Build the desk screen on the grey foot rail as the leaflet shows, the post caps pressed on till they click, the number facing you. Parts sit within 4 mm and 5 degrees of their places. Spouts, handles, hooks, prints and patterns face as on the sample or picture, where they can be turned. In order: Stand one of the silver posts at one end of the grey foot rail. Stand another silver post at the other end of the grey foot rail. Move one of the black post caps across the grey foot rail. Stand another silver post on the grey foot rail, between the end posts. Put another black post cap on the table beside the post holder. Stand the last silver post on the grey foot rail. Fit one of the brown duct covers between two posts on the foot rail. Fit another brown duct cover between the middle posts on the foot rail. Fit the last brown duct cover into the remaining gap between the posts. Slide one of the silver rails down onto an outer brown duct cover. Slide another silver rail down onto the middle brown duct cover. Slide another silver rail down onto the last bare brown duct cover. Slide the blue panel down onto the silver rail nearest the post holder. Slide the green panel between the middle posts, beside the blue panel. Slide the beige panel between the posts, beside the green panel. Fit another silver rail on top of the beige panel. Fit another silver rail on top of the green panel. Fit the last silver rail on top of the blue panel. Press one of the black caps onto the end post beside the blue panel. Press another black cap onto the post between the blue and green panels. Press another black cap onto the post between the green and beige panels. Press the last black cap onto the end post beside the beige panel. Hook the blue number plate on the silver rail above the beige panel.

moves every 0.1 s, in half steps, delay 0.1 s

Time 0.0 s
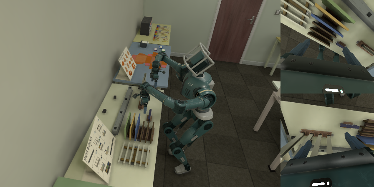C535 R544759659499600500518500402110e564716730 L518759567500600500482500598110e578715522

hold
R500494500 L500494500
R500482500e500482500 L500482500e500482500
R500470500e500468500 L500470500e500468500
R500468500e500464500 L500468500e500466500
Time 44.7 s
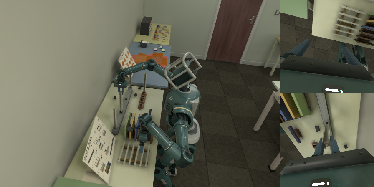C535 R467764621499600500401499516021e533705657 L516746461500600500515500599110e571725422

R500510500
R500512500
R500512500
R500510500
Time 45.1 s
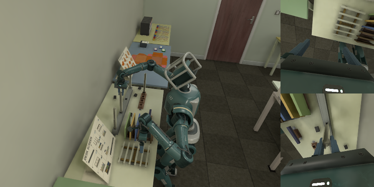C535 R467766621499600500401499516021e533706657 L516746461500600500515500599110e571725422

R502506499
hold
R500502500
hold
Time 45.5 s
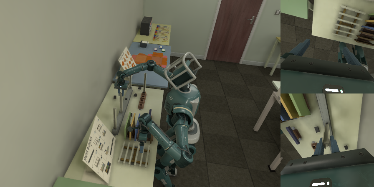C535 R468768621499600500401499516021e533706657 L516746461500600500515500599110e571724422

hold
R500502500500500500514
hold
hold
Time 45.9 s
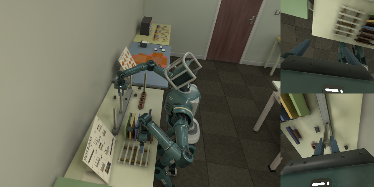C535 R467768621499600500401499516021e533706657 L516746461500600500515500599110e571724422

hold
hold
hold
hold
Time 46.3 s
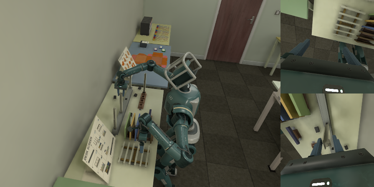C535 R467768621499600500401499516035e533707657 L516746461500600500515500599110e571725422

hold
R500478500
R501454502
R499436503500502500500
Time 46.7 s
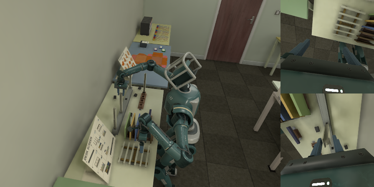C535 R467765621499600500401499516035e533706657 L516746461500600500515500599110e571725422

R496432506497504499529
R491446522492514502500e511478504
R486470540488526503500
R476500562483540506500
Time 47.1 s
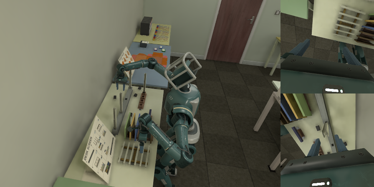C535 R466752624498600496403499524052e535701657 L516746461500600500515500599110e571725422

R467522575477550508500
R464540583475554512500
R464548583476554516500
R465554585480554518500
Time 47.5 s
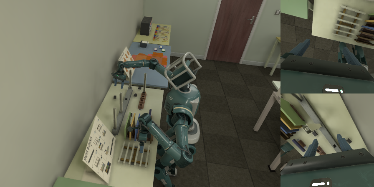C535 R459758641487598482418500557064e539706664 L516746461500600500515500599110e571725422

R463556586483552519500
R462560584484550518500
R464562583487550519500
R466564582489550523500
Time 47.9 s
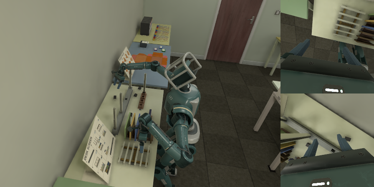C535 R451770659466592478446500584064e545715672 L516746461500600500515500599110e571725422

R467564580491548524500
R468568577492544521500e508532507
R471572569496540520500
R477570555499532516500
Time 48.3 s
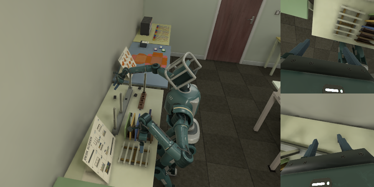C535 R445785677446583488479500598064e548723675 L516746461500600500515500599110e571724422

R485562538499522512500
R492546519499512507500
R494534507501506502500
R499516503
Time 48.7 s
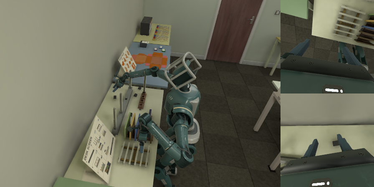C535 R442797684439579496493500600064e546731673 L516746461500600500515500599110e571724422

R500504500
hold
hold
B500498500
B500491500
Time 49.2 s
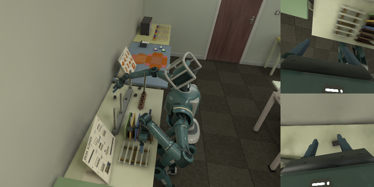C535 R442798684439579497494499600064e546732672 L516746461500600500515500599110e571724422

B500483500
B501480500
B501482500
B500490500
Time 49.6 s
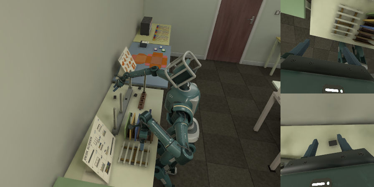C535 R443798690439579496493499600064e546732678 L516745467500600500515500599110e572724428

hold
hold
hold
hold
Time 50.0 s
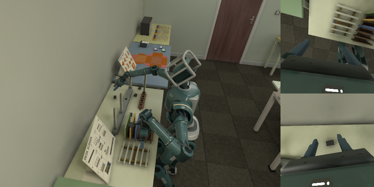C535 R443798692439579496493499600064e547732681 L517746469500600500515500599110e572724431

hold
R500500500
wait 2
R500502500 L500502500
R500512500e500512500 L500512500e500512500
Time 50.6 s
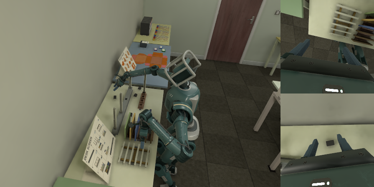C535 R443798692439579496493499600064e547732681 L517746469500600500515500599110e572724430

R500528500e500530500 L500528500e500530500
R500544500e499542498 L500544500e502540499
R500546500e499542498 L500546500e504538500
R500540500e499538498 L500540500e502536499
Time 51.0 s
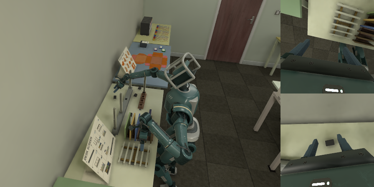C535 R443805692439579496493499600064e547737680 L517753469500600500515500599110e572730430

R500534500e500532500 L500534500e502532499
R500534500e500534500 L500534500e500534500
R500534500e500534500 L500534500e500534500
R500526500e501528502 L500526500e497532499
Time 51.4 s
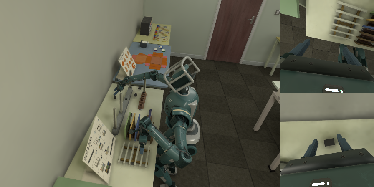C535 R443813692439579496493499600064e546745680 L517761469500600500515500599110e573737430

R500512500e502518504 Le494524501
L500502500
hold
hold
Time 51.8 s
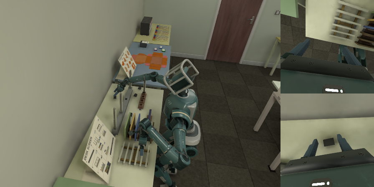C535 R443816692439579497493499600064e547749681 L517763469500600500515500599110e572742431

hold
R500518500
R500536500
R498548501
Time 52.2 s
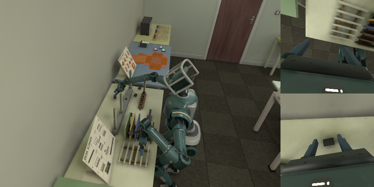C535 R443818692439579496493499600064e546750680 L517763469500600500515500599110e572742431

R500548500
R500538500
R500526500
R500514500
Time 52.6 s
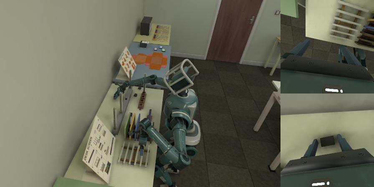C535 R443827693439579497493499600064e544756677 L517763469500600500515500599110e572742431

hold
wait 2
R500500500500500500460
R500500500500500500460
R500500500500500500460
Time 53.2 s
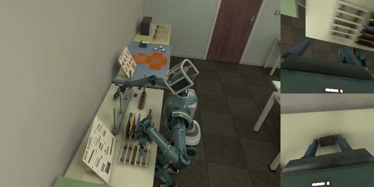C535 R443828692439579496493499600060e544758677 L517763469500600500515500599110e572742431

R500500500500500500460
R500500500500500500460
R500500500500500500490
R500500500500500500490
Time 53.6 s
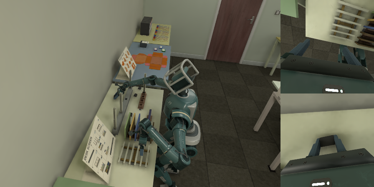C535 R443828692439579496493499600043e544758677 L517763469500600500515500599110e572742431

R500500500500500500490
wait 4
R502478499
R508454498
R533436495500504500500
R560434492500508500500
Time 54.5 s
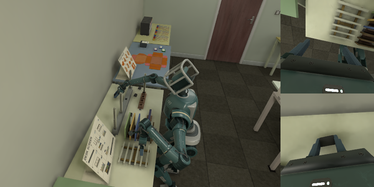C535 R444822692439579497494499600043e546754679 L517763469500600500515500599110e572742431

R584446487500510500500
R600464482499510498500
R608480480497512499500
R608490480497512499500
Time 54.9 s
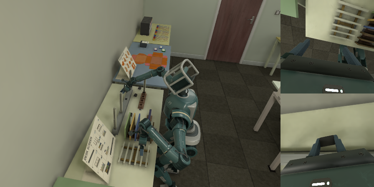C535 R463811689438579502502499600043e563740692 L517763469500600500515500599110e572742431

R608500480499512498500
R606512481499512498500
R599532484500510500500
R589550487500510500500
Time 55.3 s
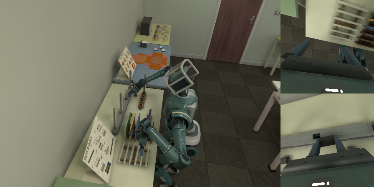C535 R486812685439579507511500599043e584740698 L517763469500600500515500599110e572742431

R562562491499508498500
R537566494
R516554497
R506536499
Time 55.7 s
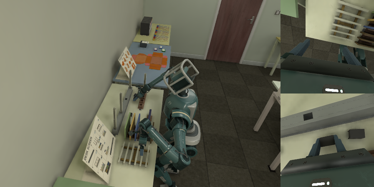C535 R498826683440579509515500599043e592743699 L517763469500600500515500599110e572742431

R502518499
hold
hold
R500502500500500500514
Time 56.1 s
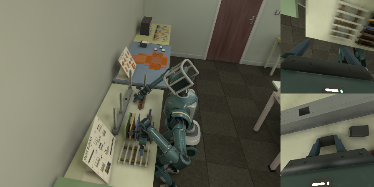C535 R498829683439579510515500599043e591744698 L517763469500600500515500599110e572742431

hold
hold
hold
hold
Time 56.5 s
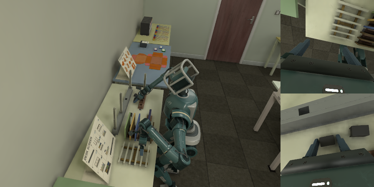C535 R498829683439579510515500599057e591744699 L517763469500600500515500599110e572742431

hold
R500478500
R500452500
R501424502499498498500
R502408504500494496484
